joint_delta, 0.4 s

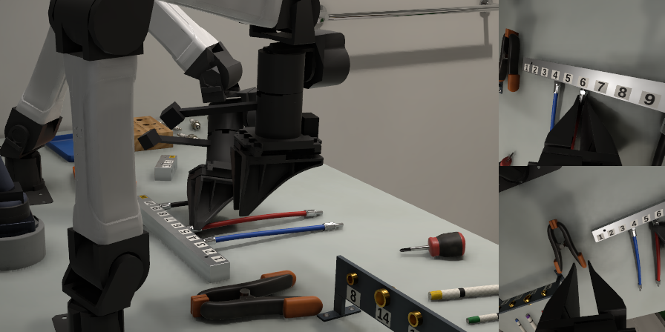R joints 19 -1 106 76 90 23, 267 -210 919, -2 0 -100, 8 100 0, 21. L joints 39 25 105 39 59 45, 270 -17 822, -21 -49 -84, -10 87 -48, 10. Camera -97 -1124 1278, 36 88 -30, 93 -37 2

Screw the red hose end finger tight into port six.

R500500500500500500501 L455458656258362489515
